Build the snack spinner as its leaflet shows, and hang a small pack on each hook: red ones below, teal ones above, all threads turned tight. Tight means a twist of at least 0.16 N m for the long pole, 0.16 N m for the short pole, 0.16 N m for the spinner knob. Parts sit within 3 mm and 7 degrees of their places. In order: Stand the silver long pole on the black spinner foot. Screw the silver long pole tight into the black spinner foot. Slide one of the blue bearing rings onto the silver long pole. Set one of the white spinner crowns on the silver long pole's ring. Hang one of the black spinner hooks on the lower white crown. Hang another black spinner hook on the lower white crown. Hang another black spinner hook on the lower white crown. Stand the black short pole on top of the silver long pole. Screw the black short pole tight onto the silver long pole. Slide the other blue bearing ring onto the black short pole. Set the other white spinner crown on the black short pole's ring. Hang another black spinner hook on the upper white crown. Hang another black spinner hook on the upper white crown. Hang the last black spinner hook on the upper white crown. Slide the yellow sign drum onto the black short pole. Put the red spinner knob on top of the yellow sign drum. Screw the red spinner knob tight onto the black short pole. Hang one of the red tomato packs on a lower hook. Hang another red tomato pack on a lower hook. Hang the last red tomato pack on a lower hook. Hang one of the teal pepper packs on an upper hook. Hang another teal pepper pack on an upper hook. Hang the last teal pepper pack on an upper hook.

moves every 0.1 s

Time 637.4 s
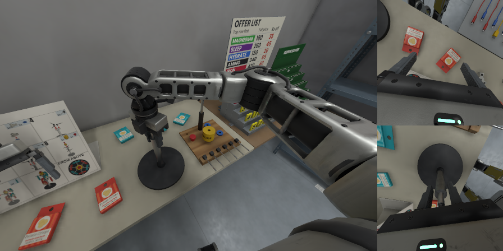C542 R467587321501600500589499455036e539536319 L393588280530591471430500429110e368531224 E484543

R500500500500444500500
R500500500500444500500
R500500500500444500500
R500500500500444500500
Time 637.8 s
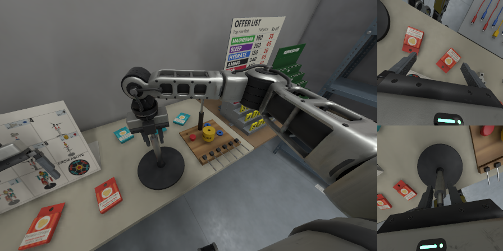C542 R467587321500600500592499539036e539535320 L393588280530591471430500429110e368531224 E484543

R500500500500444500500
R500500500500444500500
R500500500500444500500
R500500500500444500500
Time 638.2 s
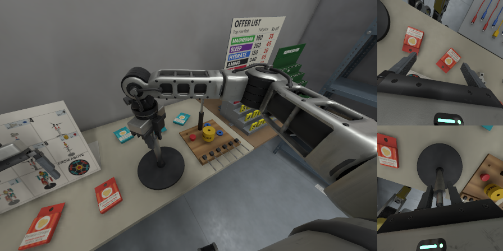C542 R467587321500600500531499595036e539534320 L393588280530591471430500429110e368531224 E484543

R500500500500444500500
R500500500500444500500
R500500500500444500500
R500500500500444500500
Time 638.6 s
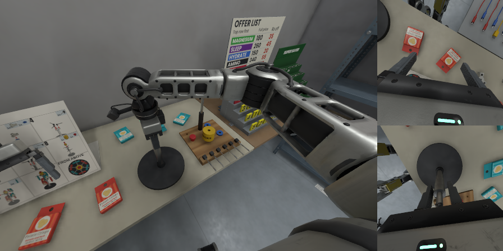C542 R467587321500600501448499585036e539534320 L393588280530591471430500429110e368531224 E484543

R500500500500444499500
R500500500500444499500
R500500500499444500500
R500500500499445500500
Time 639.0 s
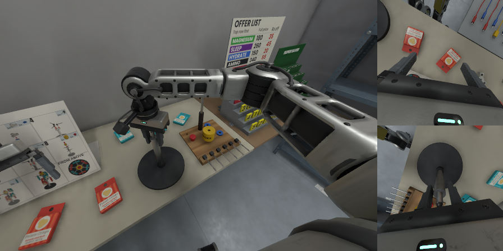C542 R467587321500600500401500516036e539533320 L393588280530591471430500429110e368531224 E484543

R500500500500445500500
R500500500500444500500
R500500500500444500500
R500500500500453500500
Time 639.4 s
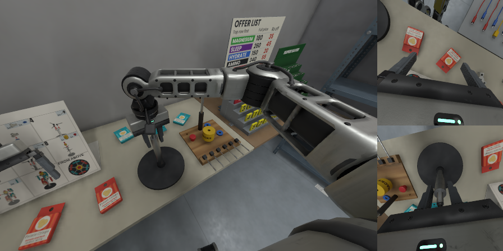C542 R467587321500600500422500437036e539533320 L393588280530591471430500429110e368531224 E484543

R500500500500475499500
R500500500500493499500
R500500500500499500500
hold
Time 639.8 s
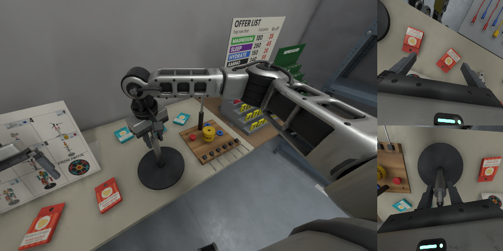C542 R467587321500600500431500427036e539533320 L393588280530591471430500429110e368531224 E484543

hold
R500500500500500500465
hold
hold
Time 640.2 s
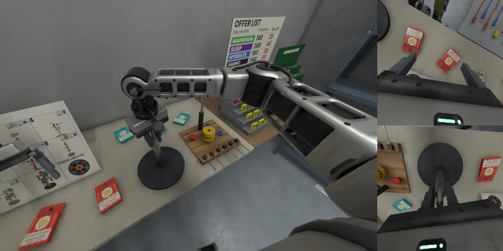C542 R467587321500600500432500427025e539533320 L393588280530591471430500429110e368531224 E484543

hold
R500500501500510500500
R500500501500532500500
R501500500500549500500
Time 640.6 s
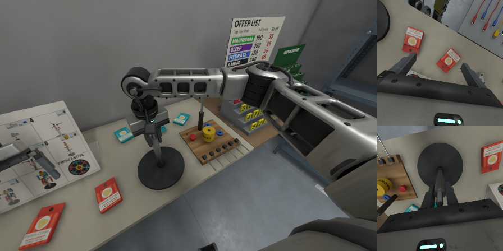C542 R467587321500600500412500453025e539533320 L393588280530591471430500429110e368531224 E484543

R501500500500555500500
R501500500500556500500
R501500500500556500500
R500500500500556500500
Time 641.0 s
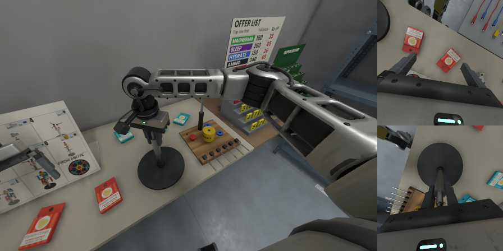C542 R467587321500600500407500536025e539533320 L393588280530591471430500429110e368531224 E484543

R500500499500556500500
R500500499500556500500
R500500499500556500500
R500500499500556500500
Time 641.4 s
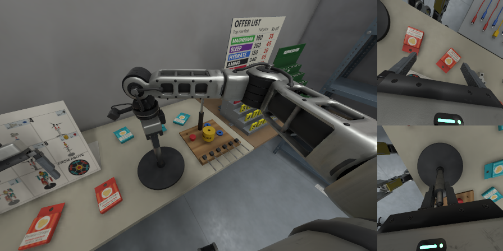C542 R467587320500600500466500594025e539534320 L393588280530591471430500429110e368531224 E484543

R499500499500556500500
R499500499500556500500
R499500499500556500500
R499500500500556500500
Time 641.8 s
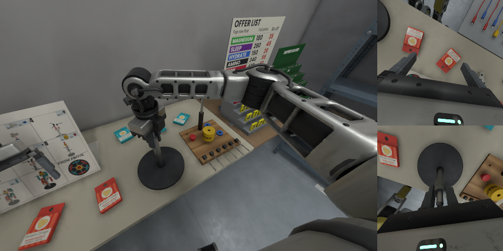C542 R467587320500600500550500587025e539535320 L393588280530591471430500429110e368531224 E484543

R498500500500556500500
R498500500500556500500
R498500500500556500500
R498501501500556500500
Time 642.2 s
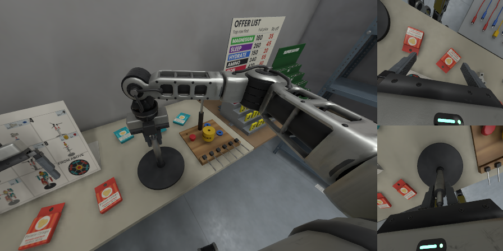C542 R467587320500600500598500519025e539535320 L393588280530591471430500429110e368531224 E484543

R498501501500556500500
R499500501500556500500
R499500501500556500500
R499500501500556500500
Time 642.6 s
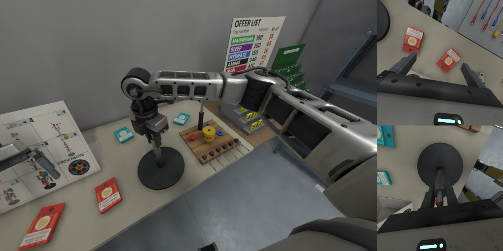C542 R467587320500600500579500438025e539536320 L393588280530591471430500429110e368531224 E484543

R499500502500557500500
R499500502500548500500
R499500501500525500500
R500500501500507500500
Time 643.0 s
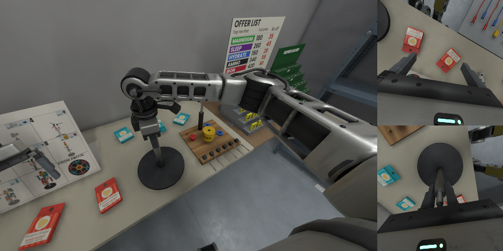C542 R467587320500600500535500406025e539537319 L393588280530591471430500429110e368531224 E484543

hold
hold
R500500501500500500511
hold
hold
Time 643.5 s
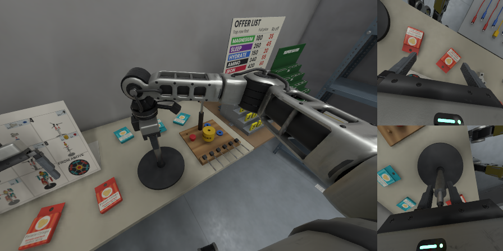C542 R467587320500600500534500406036e539537319 L393588280530591471430500429110e368531224 E484543

hold
R500500500500491500500
R500500500500469500500
R500501500500451500500
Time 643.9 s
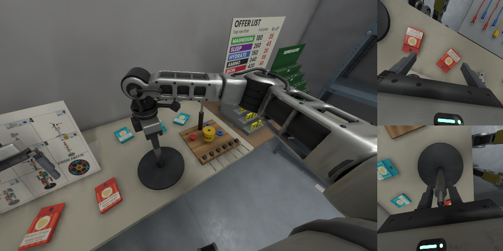C542 R467587320500600500554500416036e539537319 L393588280530591471430500429110e368531224 E484543

R500500500500445500500
R500500500500444500500
R500500500501444500500
R500500500500444500500
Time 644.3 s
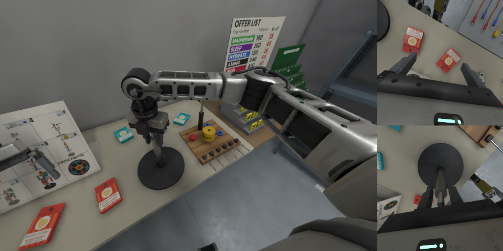C542 R467587320500600501599500485036e539536320 L393588280530591471430500429110e368531224 E484543

R500500500500444500500
R500500500500444500500
R500500500500443500500
R500500500500444500500
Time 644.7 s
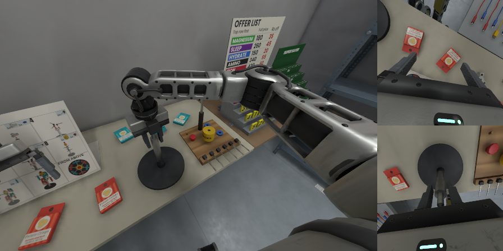C542 R467587320500600500575500566036e539535320 L393588280530591471430500429110e368531224 E484543

R500500500500444500500
R500500500500444500500
R500500500500444500500
R500500500500444500500
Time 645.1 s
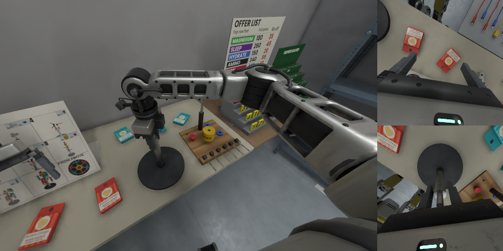C542 R467587320500600500499500600036e539534320 L393588280530591471430500429110e368531224 E484543

R500500501500444500500
R500500501500444500500
R500500500500444500500
R500500500500444500500
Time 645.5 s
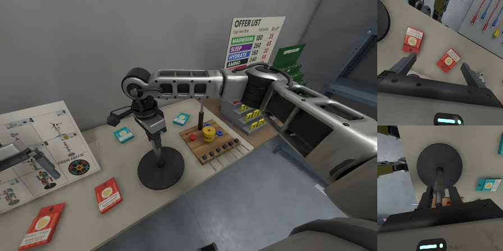C542 R467587321500600500424500565036e539534320 L393588280530591471430500429110e368531224 E484543

R501500500500444500500
R501500500500444500500
R500500500500444500500
R500500500500444500500
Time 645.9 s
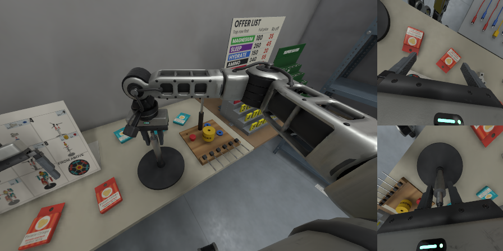C542 R467587321500600500401500484036e539534320 L393588280530591471430500429110e368531224 E484543

R500500500500444500500
R500500500500453500500
R500500500500475500500
R500500500500493500500
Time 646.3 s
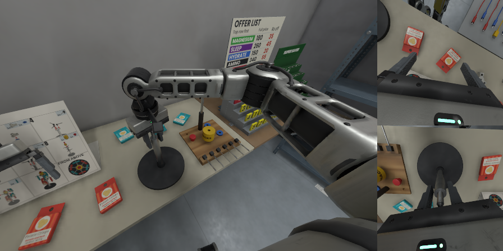C542 R467587321500600500431500428036e539533320 L393588280530591471430500429110e368531224 E484543

hold
hold
R500500500500500500465
hold
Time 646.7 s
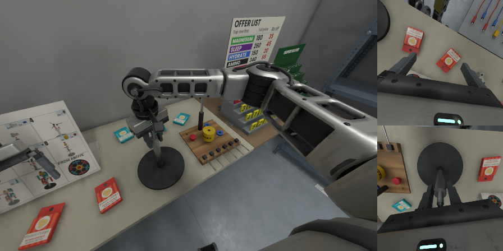C542 R467587321500600500432500427025e539533320 L393588280530591471430500429110e368531224 E484543

hold
hold
R500500500501509500500
R501500500501531500500
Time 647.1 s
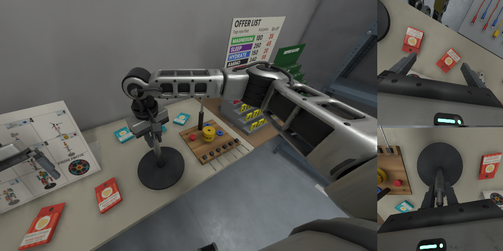C542 R467587321500600500423500436025e539533320 L393588280530591471430500429110e368531224 E484543

R501500500500549500500
R501500500500555500500
R501500500500556500500
R501500500500556500500
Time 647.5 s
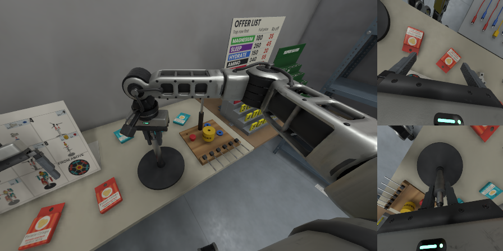C542 R467587321500600500401500515025e539534320 L393588280530591471430500429110e368531224 E484543

R501500499500556500500
R500500499500556500500
R500500499500556500500
R500500499500556500500
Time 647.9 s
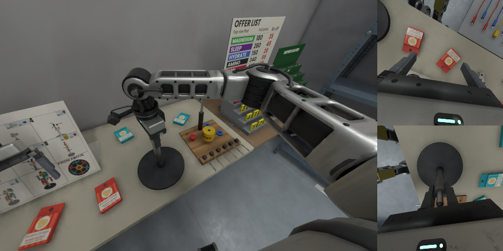C542 R467587320500600500447500585025e539534320 L393588280530591471430500429110e368531224 E484543

R500500499500556500500
R499500499500556500500
R499500499500556500500
R499500499500556500500
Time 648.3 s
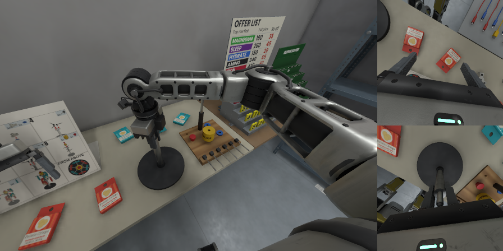C542 R467587320500600500529500596025e539535320 L393588280530591471430500429110e368531224 E484543

R499500499500556500500
R499500500500556500500e498499500
R498500500500556500500
R498500500501556500500
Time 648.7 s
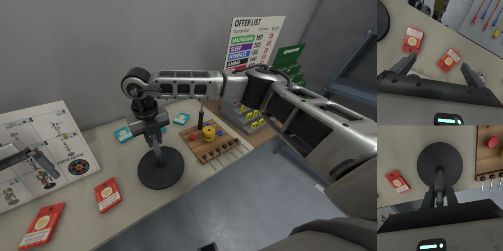C542 R467587320500600500592500540025e539535320 L393588280530591471430500429110e368531224 E484543

R498500500501556500500
R499500501500556500500
R499500501500557500500
R499500501501557500500
